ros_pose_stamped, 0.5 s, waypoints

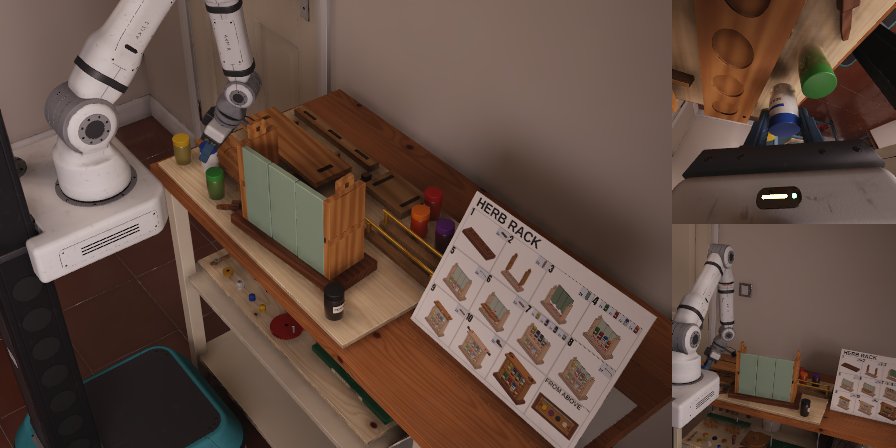R 370 88 101, -24 40 -89, -85 -52 -1, 41. Base. Camera -419 -1443 1310, 46 61 -65, 80 -61 0
pose: {position: {x: 0.3703, y: 0.0878, z: 0.1011}, orientation: {x: -0.848, y: 0.473, z: 0.207, w: 0.121}}
gripper: {position: 0.0408}
base: {forward: 0.0000, left: 0.0000, turn_left: 0.000}

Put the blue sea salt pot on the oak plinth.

pose: {position: {x: 0.4750, y: -0.0057, z: 0.1724}, orientation: {x: -0.883, y: 0.410, z: 0.203, w: 0.106}}
gripper: {position: 0.0312}
base: {forward: 0.0002, left: 0.0000, turn_left: 0.000}
